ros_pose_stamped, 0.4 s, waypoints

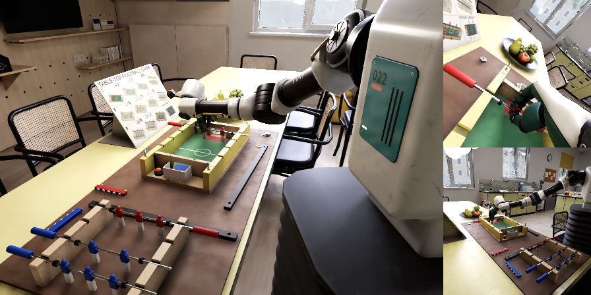R 302 -781 833, -3 -9 -100, -41 -91 9, 6, tips 15 35 124, 24 56 125, 6 56 126, -10 43 56, -22 41 51. Base. Camera 292 312 1286, -5 -89 -45, -100 5 0
pose: {position: {x: 0.3017, y: -0.7808, z: 0.8330}, orientation: {x: 0.976, y: -0.212, z: -0.004, w: 0.047}}
gripper: {position: 0.0059}
thumb: {thumb_x: 0.0149, thumb_y: 0.0354, thumb_z: 0.1238}
index: {index_x: 0.0237, index_y: 0.0563, index_z: 0.1252}
middle: {middle_x: 0.0063, middle_y: 0.0564, middle_z: 0.1257}
ring: {ring_x: -0.0099, ring_y: 0.0431, ring_z: 0.0560}
little: {little_x: -0.0218, little_y: 0.0414, little_z: 0.0509}
base: {forward: 0.0000, left: 0.0000, turn_left: 0.000}

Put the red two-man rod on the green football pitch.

pose: {position: {x: 0.3014, y: -0.7809, z: 0.8327}, orientation: {x: 0.976, y: -0.212, z: -0.005, w: 0.047}}
gripper: {position: 0.0084}
thumb: {thumb_x: 0.0149, thumb_y: 0.0329, thumb_z: 0.1241}
index: {index_x: 0.0238, index_y: 0.0584, index_z: 0.1252}
middle: {middle_x: 0.0060, middle_y: 0.0584, middle_z: 0.1257}
ring: {ring_x: -0.0100, ring_y: 0.0433, ring_z: 0.0560}
little: {little_x: -0.0211, little_y: 0.0405, little_z: 0.0516}
base: {forward: -0.0001, left: 0.0000, turn_left: 0.000}
